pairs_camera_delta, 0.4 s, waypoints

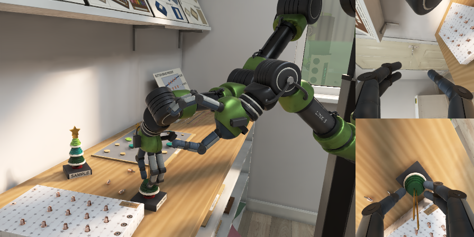R -83 169 843, -3 96 26, 58 23 -78, 35, tips 0 -27 145, 12 26 146, -12 25 146. L 0 17 595, -96 16 -22, 9 95 30, 53, tips 0 35 145, 12 -35 146, -12 -35 146. Base. Camera 1265, 4 -96 -26

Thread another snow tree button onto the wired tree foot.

R: position x=+0 y=-10 z=-3 grip=+5 thumb thumb_x=+0 thumb_y=-4 thumb_z=+0 index index_x=+0 index_y=+3 index_z=+0 middle middle_x=+0 middle_y=+4 middle_z=+0 | L: position x=+0 y=+0 z=+0 grip=+1 thumb thumb_x=+0 thumb_y=+0 thumb_z=+0 index index_x=+0 index_y=+0 index_z=+0 middle middle_x=+0 middle_y=+0 middle_z=+0 | base forward=+0 left=+0 turn_left=+0.0
